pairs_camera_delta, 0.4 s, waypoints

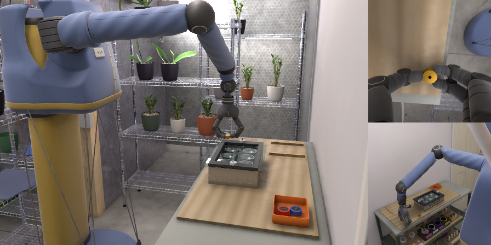R 219 76 1743, 2 97 25, -96 -5 27, 17, tips 0 -23 157, 15 17 159, -15 17 159. Base. Camera 551, -1 -97 -26

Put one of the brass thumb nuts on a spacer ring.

position x=-1 y=-75 z=-28 rotation rx=-0.4 ry=-5.5 rz=-1.0 grip=-15 thumb thumb_x=+0 thumb_y=+8 thumb_z=-3 index index_x=+0 index_y=-7 index_z=-2 middle middle_x=+0 middle_y=-7 middle_z=-3
